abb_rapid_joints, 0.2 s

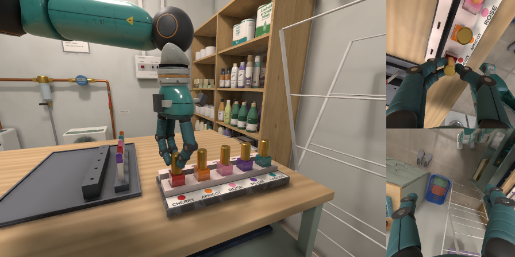R joints 156 -13 116 111 50 98 27, 329 -270 377, 0 0 -100, 0 100 0, 126, tips 0 -75 146, 12 74 147, -12 74 147. L joints 71 87 -65 123 -88 81 -42, 370 314 94, 1 0 -100, -8 -100 0, 12, tips 0 15 145, 12 -14 146, -12 -13 146. Torso joints 482. Base. Head 45 14. Camera 174 67 238, 68 69 -25, 71 -70 0
T_ROB_R: MoveAbsJ [155.9,-13.5,116.0,111.5,49.6,98.3,26.6], vmax, fine, tool0;
T_ROB_R: g_MoveTo 126.1;
T_ROB_R: Set_thumb [0.0,-74.9,145.6];
T_ROB_R: Set_index [11.5,73.7,146.7];
T_ROB_R: Set_middle [-11.5,73.7,146.7];
T_ROB_L: MoveAbsJ [71.2,87.1,-65.4,122.8,-87.8,80.6,-41.8], vmax, fine, tool0;
T_ROB_L: g_MoveTo 11.9;
T_ROB_L: Set_thumb [0.0,15.4,145.0];
T_ROB_L: Set_index [11.5,-14.3,146.4];
T_ROB_L: Set_middle [-11.5,-13.0,146.5];
Set_torso [482.3];
Set_base [0.0,0.0,0.0];
Set_head [45.4,14.3];

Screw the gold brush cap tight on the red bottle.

T_ROB_R: MoveAbsJ [155.9,-13.4,116.1,111.4,49.6,98.2,26.6], vmax, fine, tool0;
T_ROB_R: Set_index [11.5,73.6,146.8];
T_ROB_R: Set_middle [-11.5,73.6,146.8];
T_ROB_L: MoveAbsJ [70.2,87.2,-64.2,123.0,-87.9,80.8,-70.3], vmax, fine, tool0;
T_ROB_L: g_MoveTo 0.0;
T_ROB_L: Set_thumb [0.0,-3.6,135.9];
T_ROB_L: Set_index [11.5,-0.2,140.6];
T_ROB_L: Set_middle [-11.5,1.9,140.5];
Set_base [-0.1,0.1,0.0];
Set_head [45.2,14.3];
